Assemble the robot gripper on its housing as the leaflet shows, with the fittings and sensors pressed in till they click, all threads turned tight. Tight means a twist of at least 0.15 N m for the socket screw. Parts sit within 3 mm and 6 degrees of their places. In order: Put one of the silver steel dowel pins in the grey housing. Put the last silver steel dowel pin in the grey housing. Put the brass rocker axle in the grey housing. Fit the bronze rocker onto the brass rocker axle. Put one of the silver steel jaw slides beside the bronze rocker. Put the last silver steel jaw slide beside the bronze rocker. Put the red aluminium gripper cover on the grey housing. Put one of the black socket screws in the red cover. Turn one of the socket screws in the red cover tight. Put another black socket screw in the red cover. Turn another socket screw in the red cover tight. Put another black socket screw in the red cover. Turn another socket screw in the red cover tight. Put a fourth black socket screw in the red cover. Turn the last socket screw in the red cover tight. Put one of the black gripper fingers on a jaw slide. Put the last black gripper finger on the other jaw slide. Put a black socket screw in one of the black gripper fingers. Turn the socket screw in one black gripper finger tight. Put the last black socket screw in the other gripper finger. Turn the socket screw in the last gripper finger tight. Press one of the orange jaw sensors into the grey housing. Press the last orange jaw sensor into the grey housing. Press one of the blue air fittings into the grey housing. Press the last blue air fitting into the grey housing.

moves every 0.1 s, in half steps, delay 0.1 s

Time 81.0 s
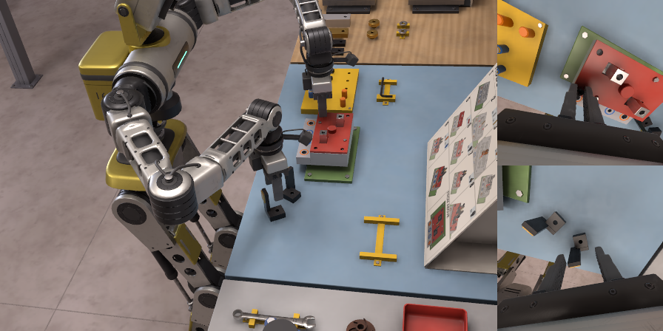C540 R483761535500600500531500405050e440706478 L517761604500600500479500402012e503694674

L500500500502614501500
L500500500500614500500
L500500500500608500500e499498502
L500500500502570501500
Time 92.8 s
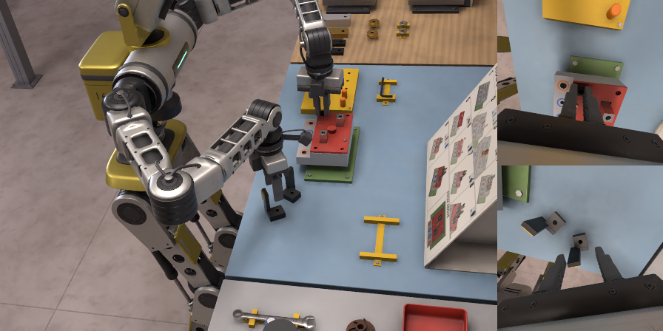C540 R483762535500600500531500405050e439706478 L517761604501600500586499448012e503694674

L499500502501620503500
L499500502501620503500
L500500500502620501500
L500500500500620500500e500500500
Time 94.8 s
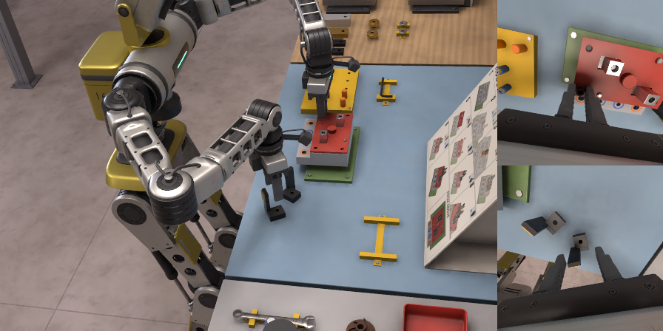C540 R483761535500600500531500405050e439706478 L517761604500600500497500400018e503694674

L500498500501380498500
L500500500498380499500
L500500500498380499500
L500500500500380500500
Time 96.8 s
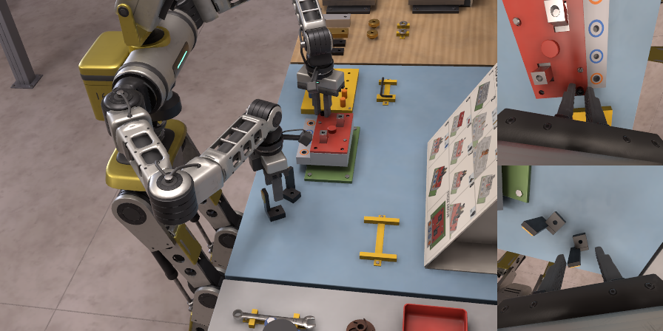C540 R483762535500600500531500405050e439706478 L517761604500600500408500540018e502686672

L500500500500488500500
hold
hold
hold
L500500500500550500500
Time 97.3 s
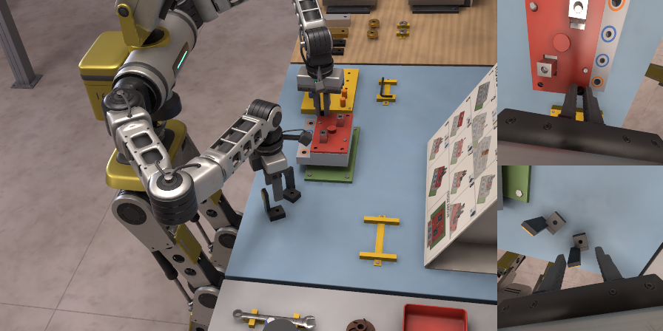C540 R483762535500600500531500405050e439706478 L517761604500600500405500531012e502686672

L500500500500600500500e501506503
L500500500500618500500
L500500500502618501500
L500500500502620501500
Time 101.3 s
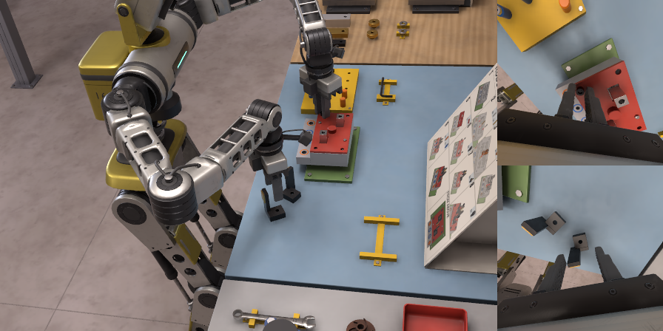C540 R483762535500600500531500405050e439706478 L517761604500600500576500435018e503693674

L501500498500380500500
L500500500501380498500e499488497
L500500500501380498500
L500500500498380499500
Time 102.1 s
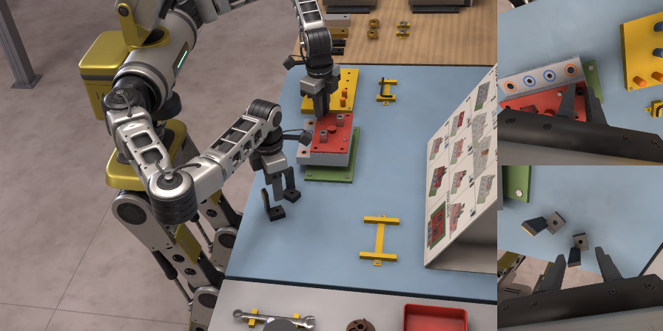C540 R483761535500600500531500405050e439706478 L517761604500600500547500588018e502690673

L500500500500380500500
L500500500501380498500e498486495
L500500500501380498500
L500500500500380500500
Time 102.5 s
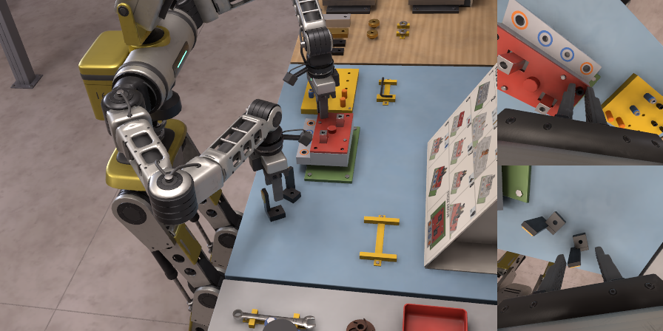C540 R483762535500600500531500405050e440706478 L517762604500600500461500592018e502688672

L500500500500384500500
L500500500500406500500
L500498500500434500482
L500500500500466500500
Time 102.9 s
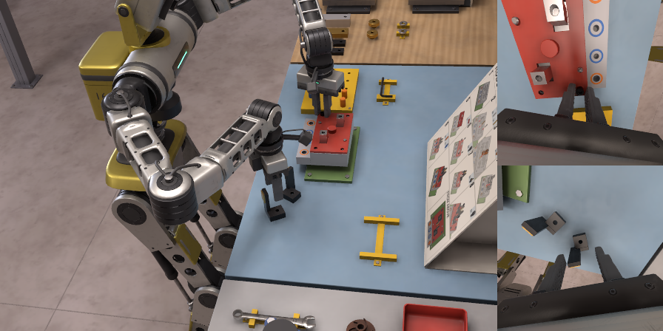C540 R483762535500600500531500405050e439706478 L517762604500600500408500540015e502687672

hold
hold
hold
L500500500500500500500
hold
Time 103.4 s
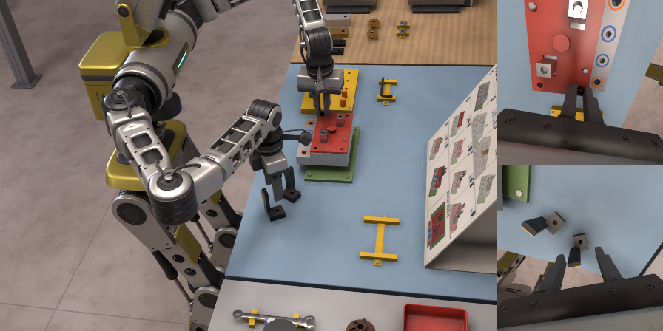C540 R483762535500600500531500405050e439706478 L517762604500600500405500531012e502687672

hold
L500500500500550500500e500498500
L500500500500600500500
L500500500500618500500
L500500500500618500500
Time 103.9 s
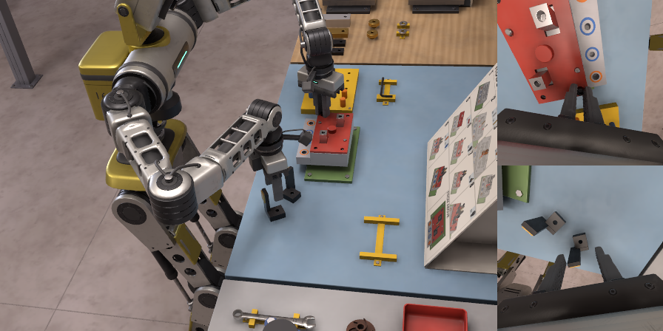C540 R483762535500600500531500405050e439706478 L517762604500600500437500578012e502688672

L500500500500620500500
L500500500500620500500e500506504
L500500500502620501500
L499500502502620501500
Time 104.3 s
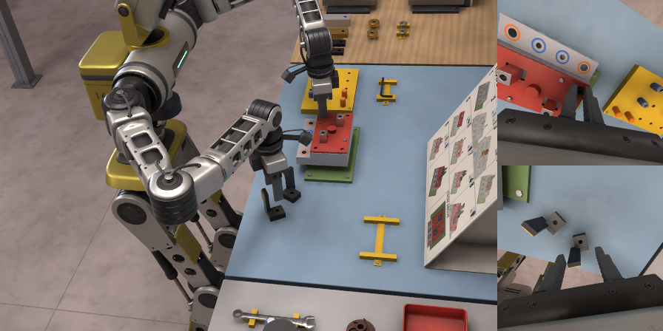C540 R483762535500600500531500405050e439706478 L517762604500600500521500598012e502690673

L499500502500620500500
L499500502499620502500
L499500502502620501500e500502500
L499500502502620501500
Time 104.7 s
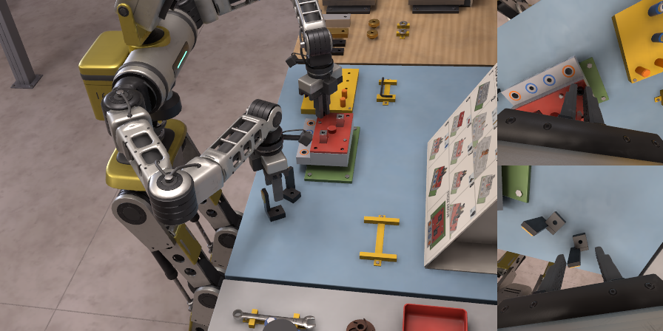C540 R483762535500600500531500405050e439706478 L517762604500600500589500545012e503692673

L499498502502620501500
L499498502502620501500
L499498502500620500500
L499498502499620502500e500500500
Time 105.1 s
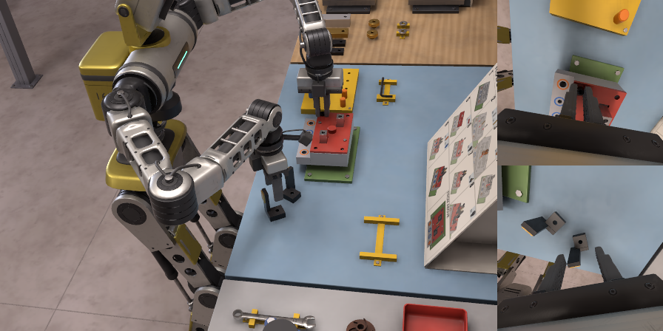C540 R483762535500600500531500405050e439706478 L517762604501600500591499458012e503694674

L500498500502620501500
L500498500502620501500
L498498499502622501500
L500500500499622502500
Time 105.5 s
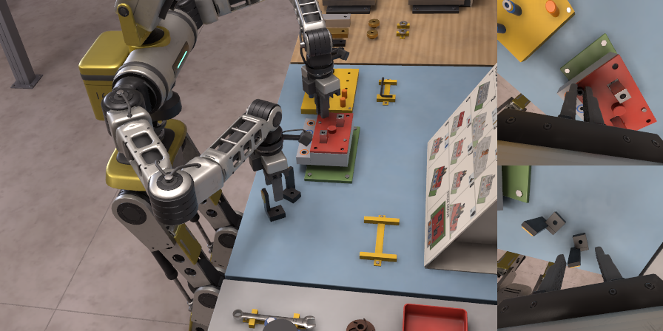C540 R483762535500600500531500405050e439706478 L517762604500600500525500403013e503695674

L500500500499622502500
L500500500500620500500e500500500
L500500500500620500500
L499500502500618500500
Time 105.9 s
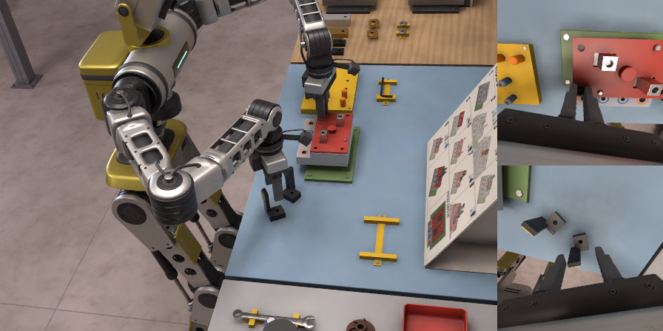C540 R483762535500600500531500405050e439706478 L517762604500600500440500420012e503696674

L500500500500594500500
L500500500500566500500
L500500500500536500500
L500500500500514500510
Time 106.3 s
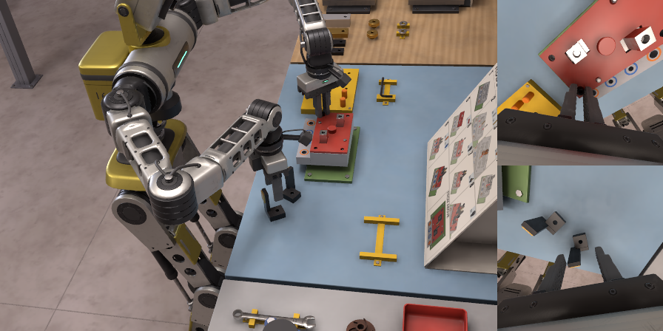C540 R483762535500600500531500405050e439706478 L517762604500600499408500460012e503697675

L500500500500502500505
hold
hold
hold
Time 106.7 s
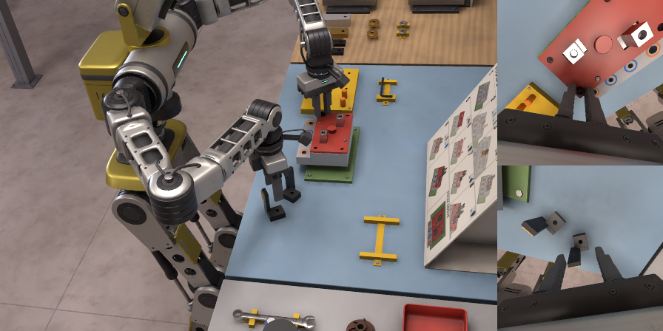C540 R483762535500600500531500405050e439706478 L517762604500600499408500461017e503697675

hold
L499480502500498500500
L499464506500490500511
L499466523501462498500e490478524
L499480543500434500500e483480539
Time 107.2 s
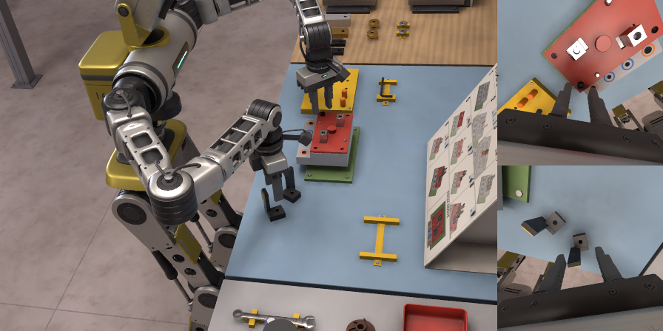C540 R483762535500600500531500405050e439706478 L517756606501600500414500449028e502694677

L498494554500418500500
L497502557500412500500
L495508557500412500500
L498510556500412500500
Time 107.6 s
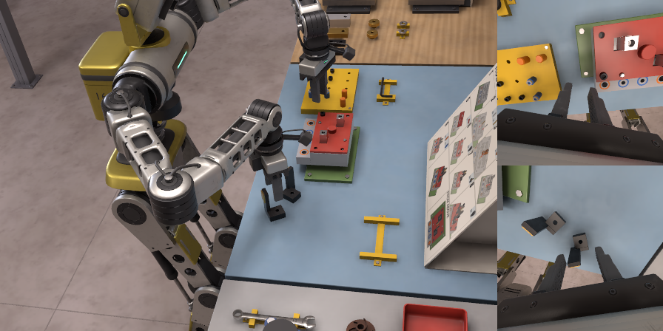C540 R483762535500600500531500405050e439706478 L516756618501600500460500408028e497693688

L498512556500412500500
L498514556500412500500e472502545
L497514557500412500500e469504546
L498512556500412500500e468506543
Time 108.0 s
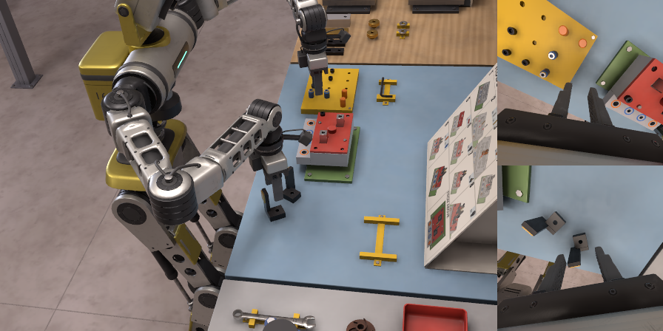C540 R483761535500600500531500405050e439706478 L516759631501600500525499403028e491694698

L496514555499412502500e467508540
L498512556500412500500e465508539
L497512557500412500500e464512537
L498514556500414500500e462508538
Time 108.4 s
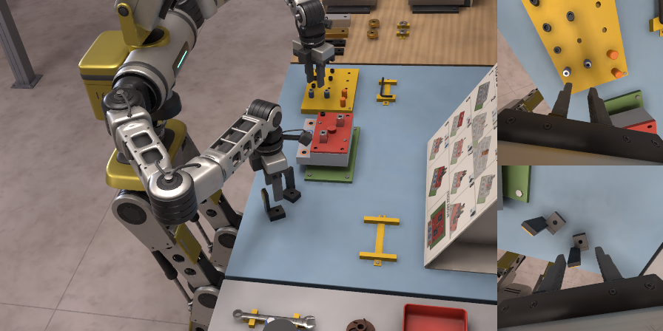C540 R483761535500600500531500405050e439706478 L515761643500600500579499439028e483696707

L496514555500414500500
L498514556502414501500
L497526551502420501500
L497536542500432500500
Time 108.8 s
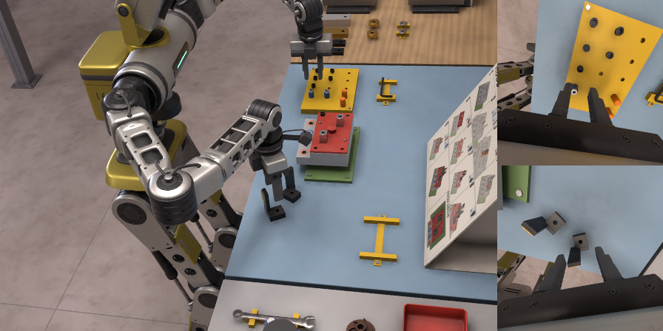C540 R483762535500600500531500405050e439706478 L515765654500600500600500497028e475699714

L498534525500460500500
L500526511500486500500
L502514501
hold
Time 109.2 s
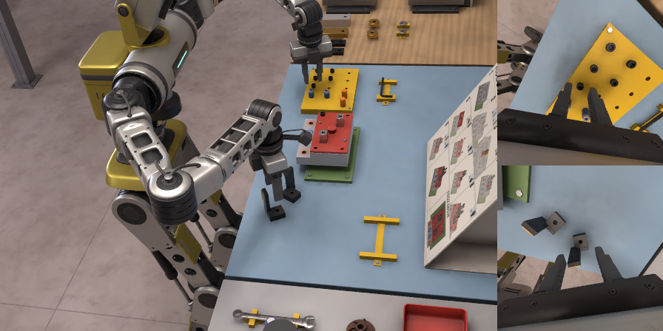C540 R483762535500600500531500405050e439706478 L514771658500600500599500516028e473701715

hold
L500500500500500500500
L500502500
L500514500
L500526500
L500520500
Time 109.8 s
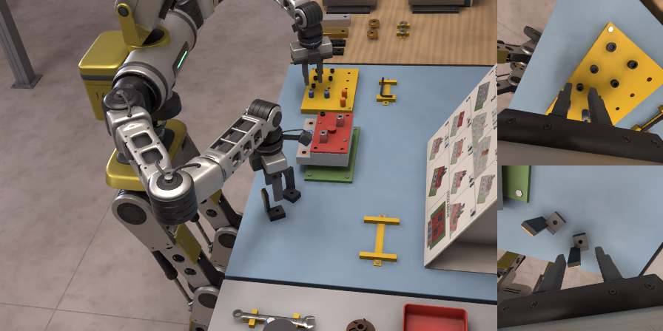C540 R483762535500600500531500405050e439706478 L515773658500600500599500516028e474702715

L500508500
hold
L500500500500500500472
hold
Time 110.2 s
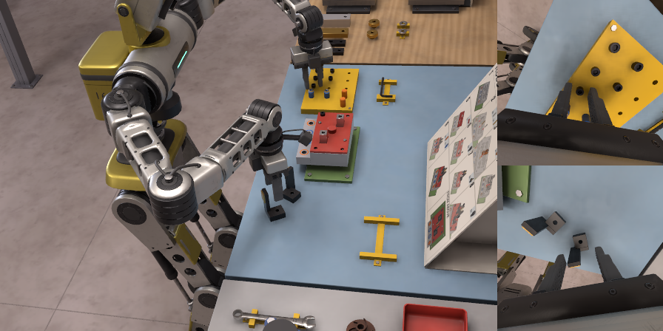C540 R483762535500600500531500405050e439706478 L515775658500600500599500516028e474702715

hold
hold
hold
hold
L500480500
